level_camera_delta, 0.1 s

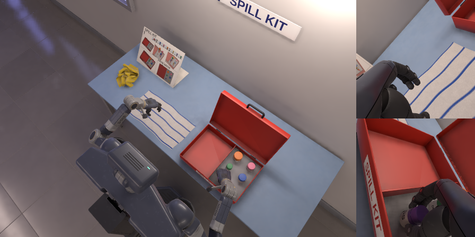R 198 1510 352, 2 100 3, -5 -3 100, 24, tips 14 26 124, 23 64 125, 6 65 125, -10 43 56, -22 42 51. L -213 1374 755, -1 100 0, -85 0 -53, 50, tips 15 -14 124, 23 -79 125, 6 -79 125, -10 -40 66, -22 -39 60. Base. Camera 2393, -4 89 46, 100 4 0

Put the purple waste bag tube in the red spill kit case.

R500501500500500500487t500499500i500501500m500501500r500500500l500500500 L500500500500500500501t500500500i500500500m500499500r500500499l500500499 B500500500
